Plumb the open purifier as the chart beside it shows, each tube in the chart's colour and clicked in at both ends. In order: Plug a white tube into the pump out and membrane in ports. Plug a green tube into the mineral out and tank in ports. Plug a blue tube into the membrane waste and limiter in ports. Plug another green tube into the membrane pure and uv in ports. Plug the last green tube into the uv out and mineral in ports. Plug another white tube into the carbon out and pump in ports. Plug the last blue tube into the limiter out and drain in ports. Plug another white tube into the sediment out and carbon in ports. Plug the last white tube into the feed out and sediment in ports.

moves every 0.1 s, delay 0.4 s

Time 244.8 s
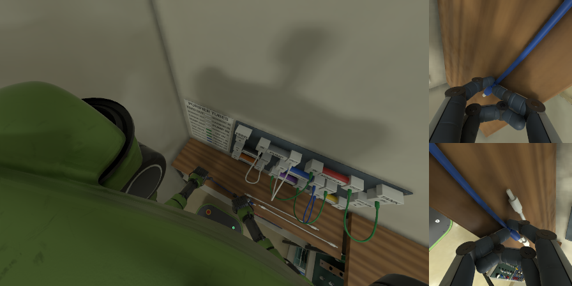C560 R556760281560576524566436538000t500507636i512519646m488480598e559657207 L475759333492580559490559420000t500495638i512482647m488520598e448655252

R499485499 L500485498
R498475498 L501474497
R499468497500499501500 L502467495500501499500
R501467494499497501500 L505461490501503498500
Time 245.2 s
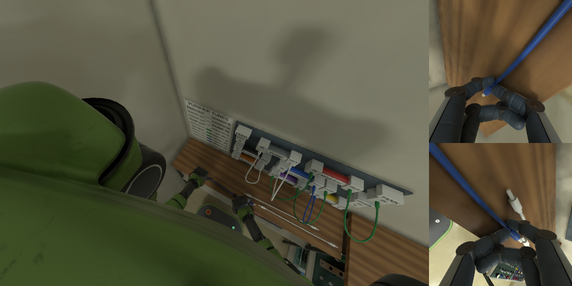C560 R556759281560576524566436538000t500507636i512519646m488480598e559657207 L475759333492580559490558419000t500495638i512482647m488520598e448655252

R504470491499493503500 L510459485501505497500
R509479487498489504500 L516460477501508495500
R513487484498485505500 L522462472501511493500t500498499
R515496481497481506500 L527465466501514492500t500497498
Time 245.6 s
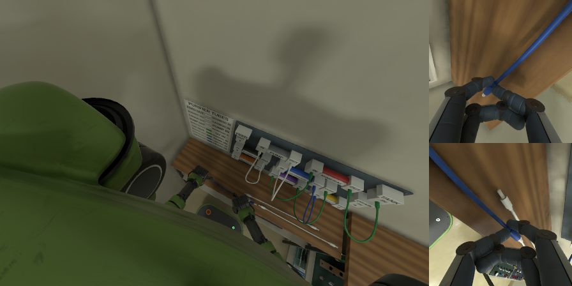C560 R556751280559577525567436539000t500507636i512519646m488480598e561656202 L475751332493580559490558419000t500495638i512482647m488520598e445654247

R516501479497479507500 L530468464502516490500t500496497
R516505479497478508500 L533470462501517490500t500491494
R515507480498477508500 L535472462501518489500t500487492
R513507482498477509500 L537473461500518489500t500483489
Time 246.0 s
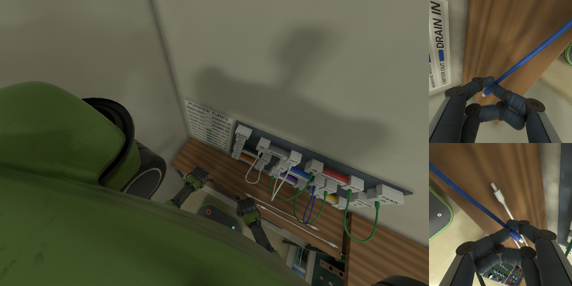C560 R559746276551580531564441550000t500507636i512519646m488480598e562654193 L482738324504580560485560421000t500497639i512484646m488521598e436649240

R511507483498477509500 L538474461500518488500
R510507485498477510500 L540474461499518488500
R509506487499478510500 L542475461499518489500
R508504489499479510500 L543477462498517489500
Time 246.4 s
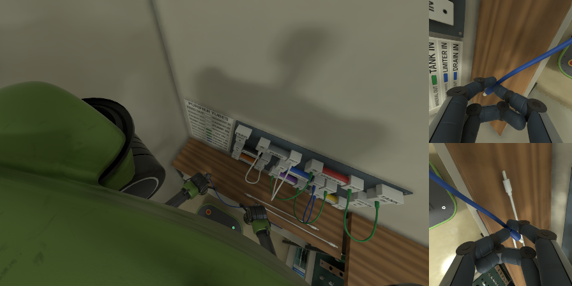C560 R564748270533586539553449568000t500507636i512519646m488480598e556651184 L494728311526577558477563426000t500497638i512484646m488521598e421645242

R507502491500480509500 L543479462498516490500
R506501493500483508500 L539482466498514491500
R505501495501486506500 L533485471499512493500
R503500497501491504500 L522490481499508495500
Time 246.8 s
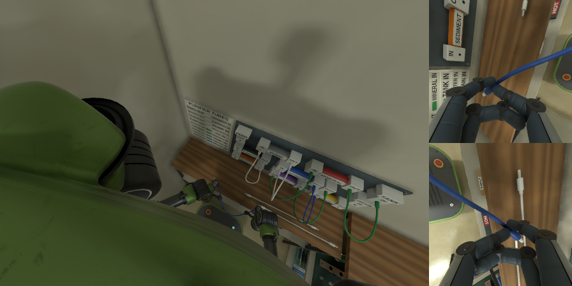C560 R566750266515589543543454578000t500507636i512519646m488480598e546651183 L506721300543574552472566430000t500496638i512484646m488521598e411643253

R502500498 L512494489
R501500499500498501500
hold
L501500499500501500500
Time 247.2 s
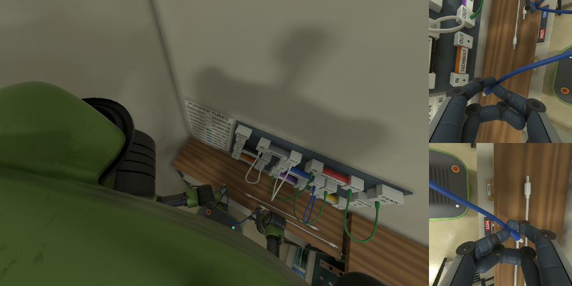C560 R568750264501589545533457584000t500507636i512519646m488480598e539651186 L517716291555571544468567433000t500496638i512484646m488521598e410644264

L500500500
hold
hold
hold
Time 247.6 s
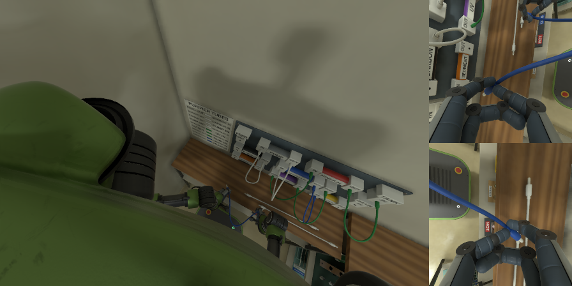C560 R568750264500589545531457585000t500507636i512519646m488480598e539651187 L518716289557570543467567434000t500496638i512484646m488521598e410644265

hold
L500500500
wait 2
L500500500 B500498500
B500490500
B500478500
B500466501
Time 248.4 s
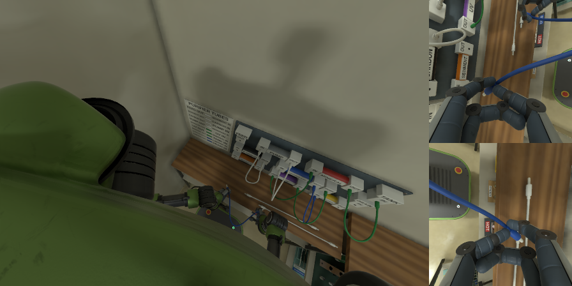C560 R568750264500589545531457585000t500507636i512519646m488480598e539651187 L518716290557570543467567434000t500496638i512484646m488521598e410644265

B500456501
B500447501
B499440501
B499436501
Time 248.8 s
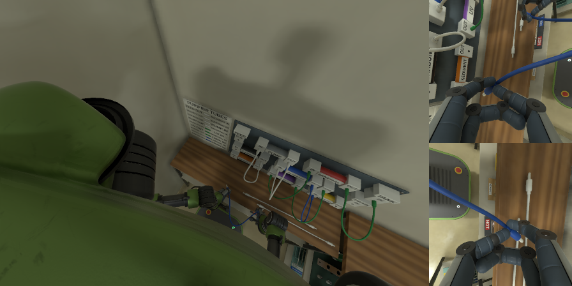C561 R570750263500589545531457585000t500507636i512519646m488480598e541651186 L520716289557570543467567434000t500496638i512484646m488521598e413644264

B500434501
B500434501
B500436501
B499440501
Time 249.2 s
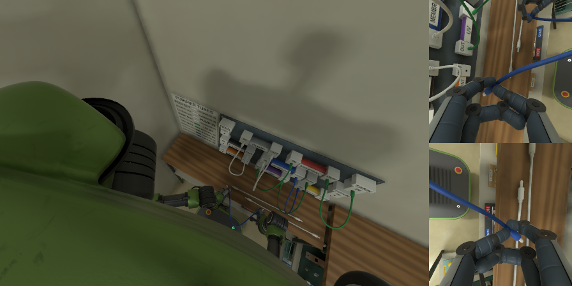C560 R568750264500589545532457585000t500507636i512519646m488480598e539651187 L518716289557570543467567434000t500496638i512484646m488521598e410644265

B500446501
B500454500
B500464500
B499476500
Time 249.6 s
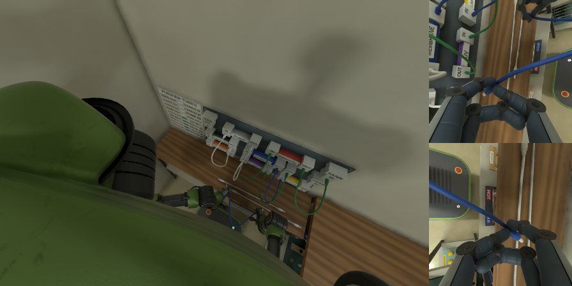C560 R567750264500589545532457585000t500507636i512519646m488480598e538651187 L518716290557570543467567434000t500496638i512484646m488521598e409644265

B500488501
hold
R497499501
hold
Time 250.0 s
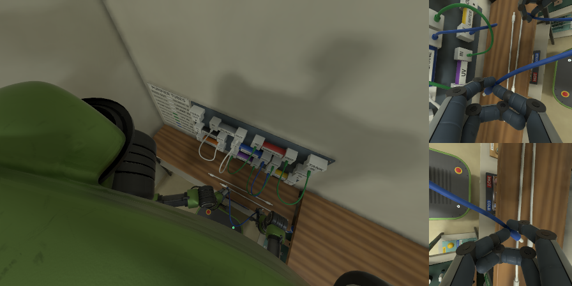C560 R566750265499589546532457585000t500507636i512519646m488480598e536651188 L517716290557570543467567434000t500496638i512484646m488521598e407644266

hold
hold
hold
R506502505502496502500 L511496493501502498500
